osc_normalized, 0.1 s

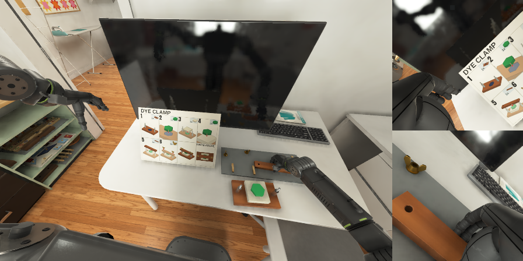R 548 -337 22, 0 0 -100, 100 -1 0, 35, tips 13 15 105, 18 63 105, 3 63 106, -11 63 102, -23 63 92. L 403 401 382, 0 0 -100, -100 0 0, 81, tips 13 10 103, 18 -89 104, 3 -90 105, -11 -90 102, -24 -88 86. Base. Camera 132 14 663, 69 12 -72, 17 -99 0

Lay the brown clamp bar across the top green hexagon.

[0.000, 0.000, 0.000, 0.000, 0.000, 0.000, 0.48, 0.003, 0.058, -0.009, -0.003, -0.024, -0.006, 0.000, -0.015, -0.003, 0.000, -0.008, 0.001, -0.002, -0.006, 0.001, 0.000, 0.000, 0.000, 0.000, 0.000, 0.000, -1.00, 0.000, 0.000, 0.000, 0.000, 0.000, 0.000, 0.000, 0.000, 0.000, 0.000, 0.000, 0.000, 0.000, 0.000, 0.000, 0.000, 0.000, 0.000]
